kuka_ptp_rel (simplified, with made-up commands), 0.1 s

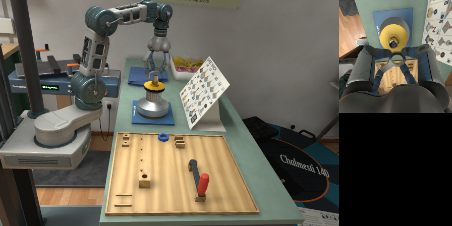R joints -48 14 7 84 1 89 83, 461 324 1114, 0 0 -100, 65 -76 0, 39, tips 0 -27 157, 34 0 157, 0 31 157, -65 0 158. Torso joints 577. Base. Camera 374 -851 1550, 13 86 -50, 99 -9 10

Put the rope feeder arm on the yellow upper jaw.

PTP_REL {A1 -0.66, A2 0.32, A3 0.44, A4 0.85, A5 -0.37, A6 -1.22, A7 2.18}
GRIP(24.1)
SET_index({index_x -0.1, index_y 1.0, index_z -0.1})
